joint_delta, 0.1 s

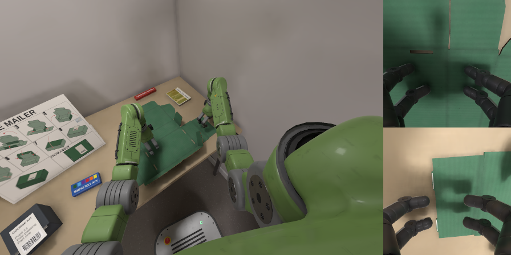R joints 19 18 35 50 134 137 7, 553 -339 19, -3 12 -99, -23 96 12, 45, tips 18 -31 131, 18 30 130, -18 31 130, -18 -30 131. L joints -20 17 36 50 138 127 -12, 555 7 14, -1 -6 -100, 98 22 -2, 73, tips 19 32 141, 18 -57 143, -18 -34 142, -18 34 142. Torso joints 680. Base. Camera 94 -30 718, 54 -24 -81, -41 -91 0

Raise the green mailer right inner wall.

R498515463498528458528501t500500500i500500500m500500500r500500500 L499480479527529450534485t500501501i500518504m500504499r500496499 T499 B500500500
